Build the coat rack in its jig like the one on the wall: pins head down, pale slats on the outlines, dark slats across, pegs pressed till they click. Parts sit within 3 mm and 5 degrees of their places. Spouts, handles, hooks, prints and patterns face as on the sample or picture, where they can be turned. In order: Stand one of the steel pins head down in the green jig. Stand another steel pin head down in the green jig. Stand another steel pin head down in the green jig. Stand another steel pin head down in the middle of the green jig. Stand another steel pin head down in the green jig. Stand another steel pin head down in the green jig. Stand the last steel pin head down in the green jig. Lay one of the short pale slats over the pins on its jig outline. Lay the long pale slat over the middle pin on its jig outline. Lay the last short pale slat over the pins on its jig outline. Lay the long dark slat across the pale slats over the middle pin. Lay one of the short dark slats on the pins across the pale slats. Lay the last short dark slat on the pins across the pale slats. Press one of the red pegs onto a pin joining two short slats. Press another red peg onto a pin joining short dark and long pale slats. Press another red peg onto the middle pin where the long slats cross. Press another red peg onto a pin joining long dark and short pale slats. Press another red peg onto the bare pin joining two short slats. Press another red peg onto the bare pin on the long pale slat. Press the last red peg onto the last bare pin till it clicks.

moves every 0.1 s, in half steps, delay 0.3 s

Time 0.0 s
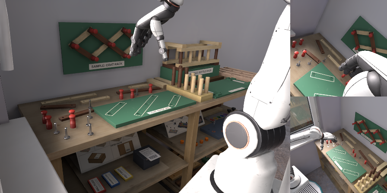C520 R504537472500600499423501564136t521485675i530648677m506649678r482650673l460647646e579481364

hold
Ri499500500m500498500
Ri497500500m500473498r500485502l500497502
Ri494500500m501437479r501441491l502469509
Ri493500499m502424446r502417458l509424494
Rm503448440r503433425l510416454
Rm502480459r502472437l506449436
Rm501496485r501496469l501488453
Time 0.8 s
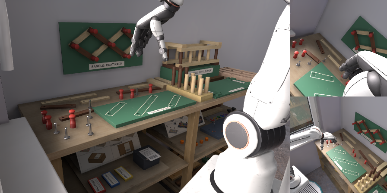C520 R504537472500600499423501564125t521485675i526648677m506614673r482623674l461636651e579481364

R500500500m500499492r501500493l500502480
Ri500501500m500500494r501500497l501502492
R493506496t500506501i500496500r500500498
R479516489t500511501i500490500
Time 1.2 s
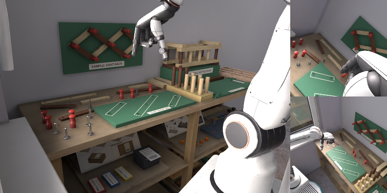C520 R504536472500600499423501564097t521484675i522643678m509562612r485557597l469554593e579481364

R465530481500502500500t500514501i500488500
R454540472500504500500t500513500i500489500
R447546469502504501500t500512500i500488500
R442548468502506501500t500512500i500489500
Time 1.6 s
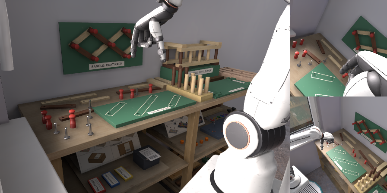C520 R502538471500600499423501564087t522491676i522637678m509562606r486557594l470556585e580481364

R442544468501506503500t500512500i500489500
R442542468499506502500t500511500i500488494
R441536466500508500500t500509498i500488488
R438528464502508501500t500509492i501489480
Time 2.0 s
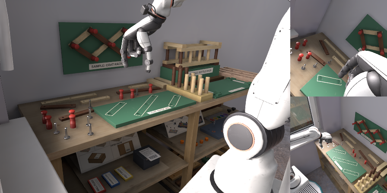C520 R490548465501600499425501567063t522508677i522621678m509562606r486557594l470556585e582481365

R432514463501506503500t501510485i502490485
R430506462499506502500t500506488i502490492
R432502463499506502500t500504490i501490498
R432504463501506503500t501508492i500495500
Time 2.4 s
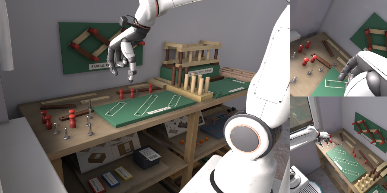C520 R477556457501600499429501571040t522522674i522604664m509562606r486557594l470556585e581481370

R440522467501508503500t502512494i500495500
R459550475499508502500
R471570482499506502500t501507499
R481574489499506502500t500503500i500499500
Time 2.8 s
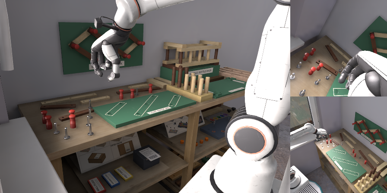C520 R461558449501600500433501574025t523531658i524593657m509562605r486557594l470556585e576480375

R487576491499506502500
R488578493t500499500
R489568494502502501500t501501498i501496498m500500499r500500499l500500499
R494554494t500502500i500499500m500501500r500501500l500499500
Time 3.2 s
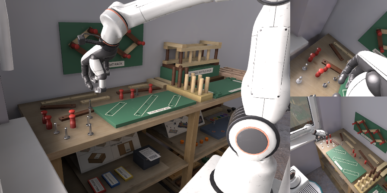C520 R454571444501600499437501578013t524542655i525590657m509562605r486557594l470556585e569480379

R497532496t500503499i500497499m500500499r500500499l500500499
Rt500501501i500501501m500500501r500500501l501500500
R502500501i500501500
hold
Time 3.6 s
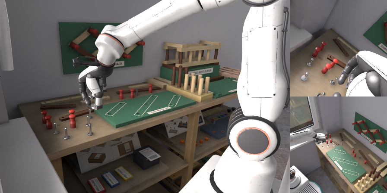C520 R451586443501600500439501579011t525543654i525589656m509562605r486557593l470556584e562481382

hold
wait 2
R504496500
hold
hold
